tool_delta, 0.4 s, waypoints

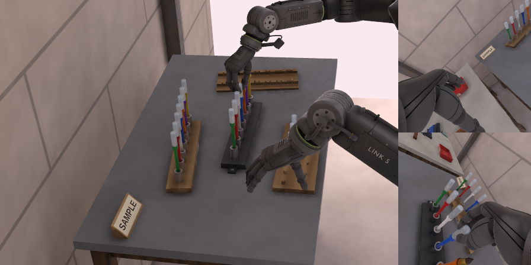R 32 964 1638, -2 100 -5, -81 -5 -59, 5, tips 12 31 104, 21 49 105, 4 49 105, -8 36 47, -19 35 42. L 81 812 1006, 0 100 0, 97 0 -22, 81, tips 13 10 103, 18 -89 104, 3 -90 105, -11 -90 102, -24 -88 86. Base. Camera 1929, -5 56 83, 100 9 0

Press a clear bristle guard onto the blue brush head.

R500499503501500500495t502519492i497488495m500490496r500499500l500500500 L500499500 B500500500
